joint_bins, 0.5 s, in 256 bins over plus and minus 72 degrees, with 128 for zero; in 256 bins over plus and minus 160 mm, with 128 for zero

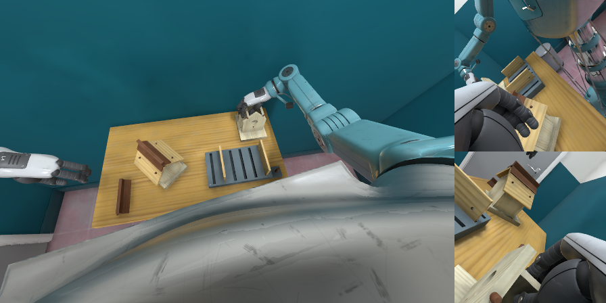R joints 39 23 -16 49 81 -82 -94, 506 -228 88, 5 27 -96, 12 95 28, 5, tips 16 37 125, 22 57 125, 5 57 125. L joints 35 81 -42 110 116 -73 -78, 327 338 239, 0 0 -100, 10 99 0, 38, tips 15 -20 124, 21 -73 125, 4 -73 125. Torso joints 416. Base. Camera 95 -18 652, 42 -13 -90, -29 -96 0

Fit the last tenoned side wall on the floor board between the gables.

128 128 116 144 110 132 150 0 128 128 128 128 128 128 128 128 128 128 128 128 128 128 128 128 101 128 128 128 128 128 128 128 128 128 128 128 128 128
